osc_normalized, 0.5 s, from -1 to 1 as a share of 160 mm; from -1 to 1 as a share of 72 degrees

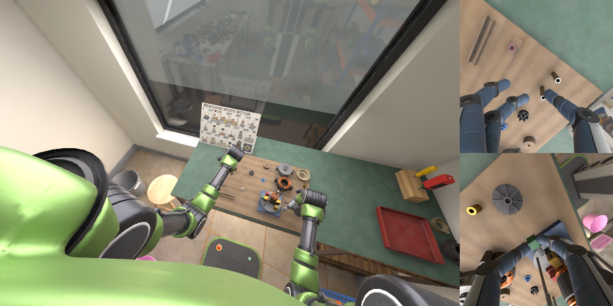R 439 -226 100, -6 24 -97, -86 49 18, 36, tips 0 -17 145, 12 9 147, -12 61 146. L 564 153 110, -3 -2 -100, 87 50 -3, 37, tips 0 21 146, 12 -49 147, -12 -18 147. Base. Camera 101 21 947, 54 17 -82, 29 -96 0

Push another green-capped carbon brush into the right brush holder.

[-0.007, 0.032, -0.013, 0.004, 0.005, 0.032, 0.67, 0.000, 0.000, 0.000, 0.000, 0.000, 0.000, 0.000, 0.000, 0.000, 0.000, 0.000, 0.000, 0.000, 0.000, 0.000, 0.41, 0.000, 0.000, 0.000, 0.000, 0.000, 0.000, 0.000, 0.000, 0.000, 0.000, 0.000, 0.000]
